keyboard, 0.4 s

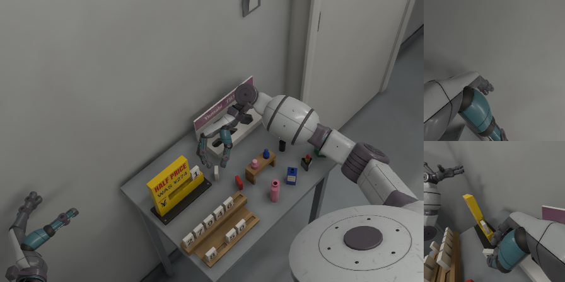R -93 1288 855, -1 64 -77, -100 1 2, 27, tips 22 35 153, 30 82 155, 6 81 154. L -482 972 536, 46 0 89, 86 -22 -45, 119, tips 21 13 152, 30 -130 154, 6 -130 154. Camera 1346, -7 80 59, 100 8 0

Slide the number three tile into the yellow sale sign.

R> f12 s12 x1
